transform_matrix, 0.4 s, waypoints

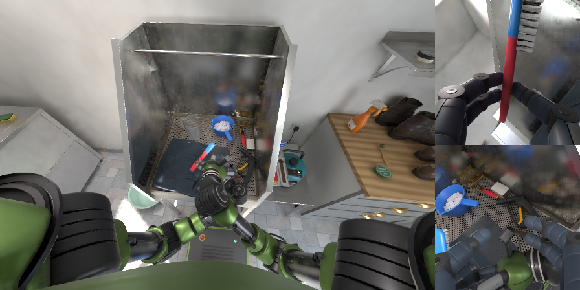R 401 -12 1092, 64 -43 -64, -66 -73 -17, 41, tips 0 -30 145, 12 29 146, -12 28 146. L 429 121 1022, 38 84 38, 59 9 -80, 6, tips 0 11 144, 12 -12 146, -12 -12 146. Base. Head 5 55. Camera 104 6 1650, 57 5 -82, 9 -100 0
right matrix: 0.394 -0.660 0.640 0.401 -0.533 -0.731 -0.426 -0.012 0.749 -0.173 -0.640 1.092; gripper: 0.041; thumb: 0.000 -0.030 0.145; index: 0.012 0.029 0.146; middle: -0.012 0.028 0.146
left matrix: 0.711 0.593 0.378 0.429 -0.528 0.095 0.844 0.121 0.464 -0.800 0.381 1.022; gripper: 0.006; thumb: 0.000 0.011 0.144; index: 0.012 -0.012 0.146; middle: -0.012 -0.012 0.146
base: 0.000 0.000 0.000
head: 0.086 0.960

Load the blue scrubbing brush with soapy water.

right matrix: 0.600 -0.382 0.703 0.433 -0.538 -0.843 0.001 0.098 0.592 -0.379 -0.711 1.094; gripper: 0.042; index: 0.012 0.029 0.147
left matrix: 0.711 0.593 0.378 0.429 -0.527 0.094 0.844 0.121 0.465 -0.800 0.380 1.022; gripper: 0.000; thumb: 0.000 -0.003 0.138; index: 0.012 0.001 0.141; middle: -0.012 0.000 0.141
head: 0.084 0.960
